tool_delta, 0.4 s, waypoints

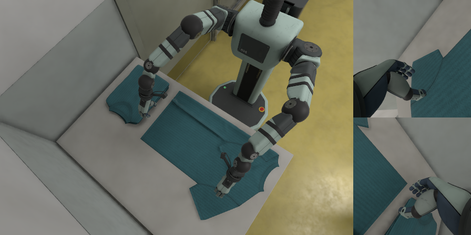R -236 953 418, 16 97 20, -60 25 -76, 49, tips 12 9 104, 18 70 105, 3 71 105, -11 71 102. L 94 1050 54, -3 100 -3, 62 4 78, 49, tips 13 -8 104, 18 -70 105, 3 -70 105, -10 -71 102. Base. Camera 1154, -10 93 36, 99 11 0

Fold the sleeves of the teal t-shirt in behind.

R500501500501500500501t500500500i500500500m500500500r500500500 L501499501500500500499t500500500i500499500m500500500r500500500 B579498500
